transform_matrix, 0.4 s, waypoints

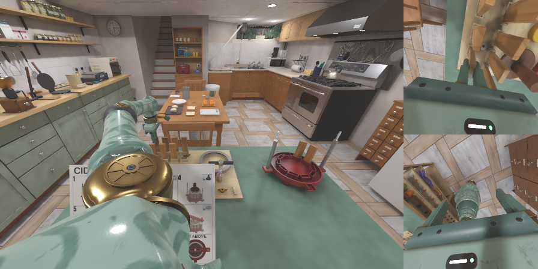R 298 -395 270, 0 1 -100, -57 -82 -1, 110. L 118 821 105, 0 0 -100, -38 -93 0, 11. Base. Head 67 31. Camera 99 83 554, 33 79 -51, 92 -38 0
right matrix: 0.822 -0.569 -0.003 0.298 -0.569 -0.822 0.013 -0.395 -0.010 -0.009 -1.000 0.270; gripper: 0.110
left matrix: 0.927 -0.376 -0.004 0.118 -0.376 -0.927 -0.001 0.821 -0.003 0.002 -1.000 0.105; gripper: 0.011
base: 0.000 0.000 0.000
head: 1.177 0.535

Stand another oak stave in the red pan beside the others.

right matrix: 0.822 -0.570 -0.003 0.298 -0.569 -0.822 0.013 -0.395 -0.010 -0.009 -1.000 0.270
left matrix: 0.927 -0.376 -0.007 0.118 -0.376 -0.927 -0.004 0.821 -0.005 0.006 -1.000 0.265; gripper: 0.000
